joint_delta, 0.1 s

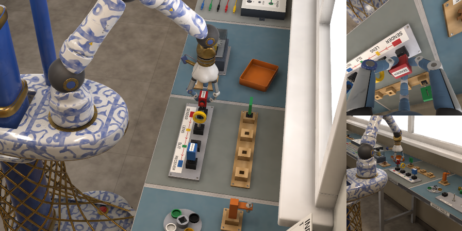R joints -33 32 -8 105 5 44 -8, 465 198 94, -1 -1 -100, 86 51 -2, 24, tips 0 -22 144, 14 9 143, -18 10 144. Torso joints 528. Base. Camera 627 -1306 1404, -13 72 -68, 98 18 0

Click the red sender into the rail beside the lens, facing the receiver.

R501509502503501488499485t499531480i471483478m535474467
